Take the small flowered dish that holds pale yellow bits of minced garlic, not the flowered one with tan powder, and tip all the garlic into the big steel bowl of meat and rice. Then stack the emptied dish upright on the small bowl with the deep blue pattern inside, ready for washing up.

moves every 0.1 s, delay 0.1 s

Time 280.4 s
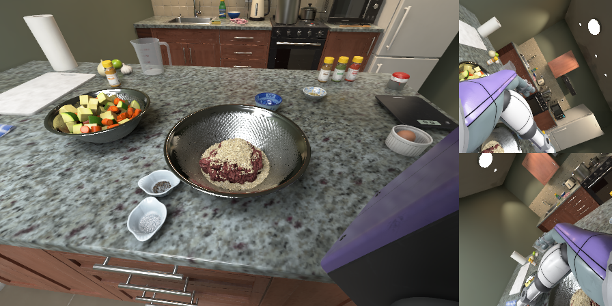C542 R541496309401508513513499599096t515488623i521606624m504606625r487607622e599564299 L445488283584491553552491415096t515512623i521394624m504394625r487393622e399559210

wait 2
R499499501
R498499503499500500500
R496498505498499500500
R495497507498499500500e498495505
R493496510498499500500e497493506
R492495512497500500500e498492507
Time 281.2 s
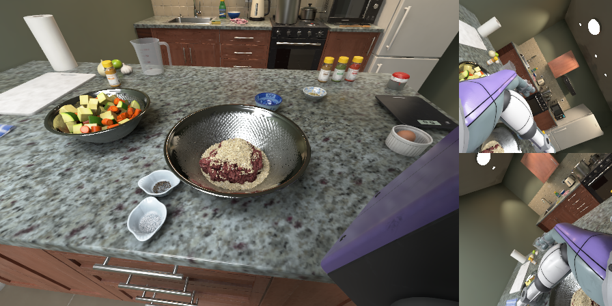C542 R540496311401509512512501599096t515488623i521606624m504606625r487607622e599563300 L445488283584491553552491415096t515512623i521394624m504394625r487393622e399559210

R490496514496500499500e498491507
R488496515496500499500e498490507
R486496518495500499500e498488507
R485497521495501498500e498487508
R484497523495502497500e499486508
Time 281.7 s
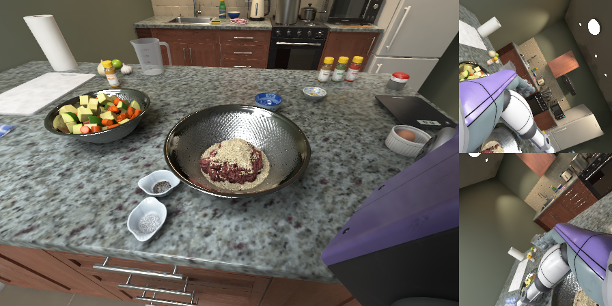C542 R534494319401511511512508599096t515488623i521606624m504606625r487607622e598558304 L445488283584491553552491415096t515512623i521394624m504394625r487393622e399559210

R483499524494502497500e498486508
R483501526494503497500e497484507
R482504530494505496500e498483506
R482506532494507496500e499483505
R484509533493508495500e501483504
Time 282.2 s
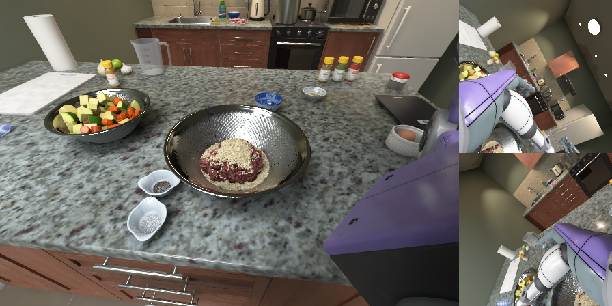C542 R525494333403519514517517597096t515488623i521606624m504606625r487607622e597550308 L445488283584491553552491415096t515512623i521394624m504394625r487393622e399559210

R486512535494509494500e501483503
R490516537494510493500e501483502
R493519540495512493500e501483501
R498522541495513492500e502483500
R504525541496515492500e503483498
